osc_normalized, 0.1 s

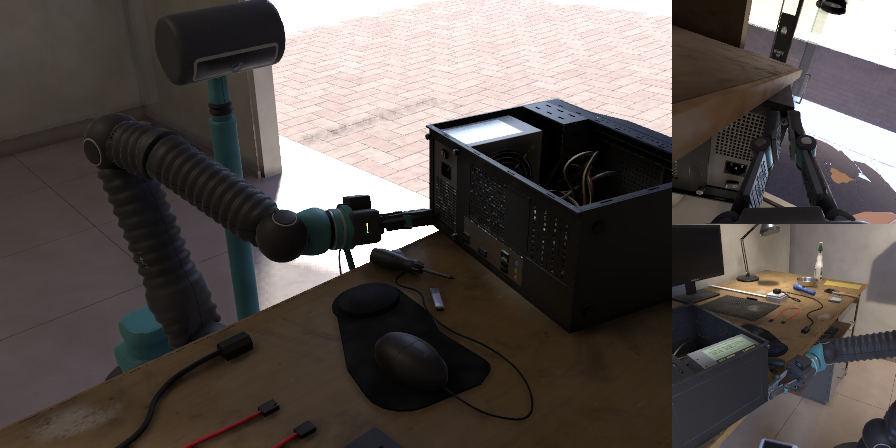R 342 277 17, 29 95 -10, -91 24 -33, 7. Camera 1111 -455 546, -72 53 -45, 61 79 -6

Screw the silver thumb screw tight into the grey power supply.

[0.000, 0.000, 0.000, 0.000, 0.000, 0.000, 0.54]
